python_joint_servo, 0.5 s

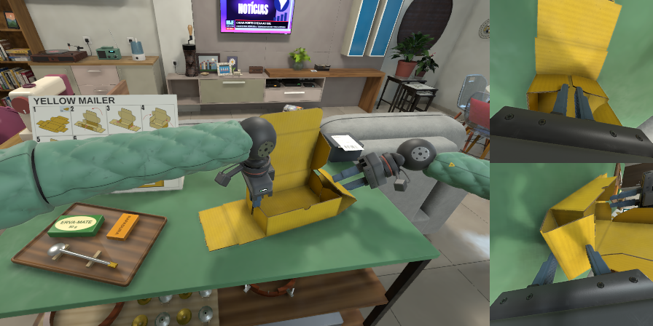R joints 93 47 -85 105 -55 48 -143, 780 -48 63, 6 83 -56, -20 56 80, 54. L joints 125 51 -113 117 104 -78 -12, 696 215 70, 16 -6 -98, 94 30 14, 14. Torso joints 456. Camera 248 258 498, 82 -2 -57, -1 -100 3
right.servo_j([1.618, 0.829, -1.484, 1.824, -0.961, 0.845, -2.504])
right.gripper.move(0.054)
left.servo_j([2.181, 0.896, -1.968, 2.035, 1.823, -1.359, -0.202])
left.gripper.move(0.014)
torso.move(0.456)

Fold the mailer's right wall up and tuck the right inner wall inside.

right.servo_j([1.684, 0.810, -1.537, 1.831, -1.059, 0.894, -2.444])
right.gripper.move(0.046)
left.servo_j([2.174, 0.896, -1.986, 2.070, 1.741, -1.332, -0.158])
torso.move(0.454)
